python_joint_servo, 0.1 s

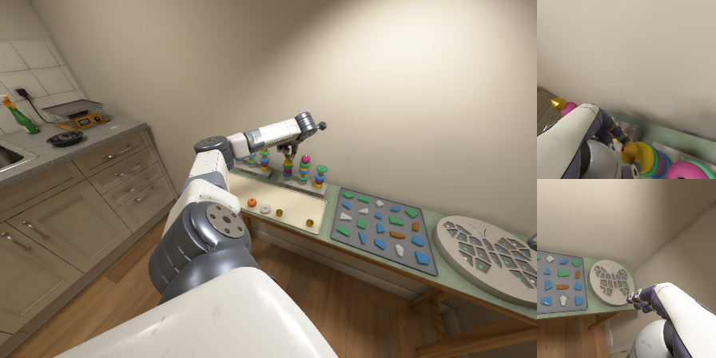R joints 116 15 -78 101 -98 101 -96, 477 31 424, 0 0 -100, 100 0 0, 96, tips 15 -12 123, 21 106 124, 4 106 125, -13 107 122, -28 104 102. L joints 45 74 -39 83 41 -96 89, 492 654 158, 0 0 -100, -2 -100 0, 10, tips 15 -30 124, 15 -67 126, 6 -43 72, -10 -40 64, -21 -39 58. Torso joints 688. Base. Head 63 40. Camera 89 76 610, 35 68 -64, 89 -46 0
right.servo_j([2.033, 0.265, -1.359, 1.766, -1.715, 1.764, -1.673])
right.gripper.move(0.096)
right.move_thumb(0.015, -0.012, 0.123)
right.move_index(0.021, 0.106, 0.124)
right.move_middle(0.004, 0.106, 0.125)
right.move_ring(-0.013, 0.107, 0.122)
right.move_little(-0.028, 0.104, 0.102)
left.servo_j([0.793, 1.293, -0.688, 1.452, 0.713, -1.674, 1.547])
left.gripper.move(0.010)
left.move_thumb(0.015, -0.030, 0.124)
left.move_index(0.015, -0.067, 0.126)
left.move_middle(0.006, -0.043, 0.072)
left.move_ring(-0.010, -0.040, 0.064)
left.move_little(-0.021, -0.039, 0.058)
torso.move(0.688)
base.move(0.000, 0.000, 0.000)
head.move(1.094, 0.694)

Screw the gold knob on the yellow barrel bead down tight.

right.servo_j([2.033, 0.266, -1.358, 1.767, -1.715, 1.764, -1.672])
left.servo_j([0.775, 1.316, -0.685, 1.475, 0.732, -1.637, 1.518])
left.gripper.move(0.000)
left.move_thumb(0.018, -0.052, 0.116)
left.move_index(0.019, -0.043, 0.117)
left.move_middle(0.006, -0.043, 0.069)
left.move_ring(-0.010, -0.040, 0.061)
left.move_little(-0.020, -0.040, 0.055)
head.move(1.092, 0.693)
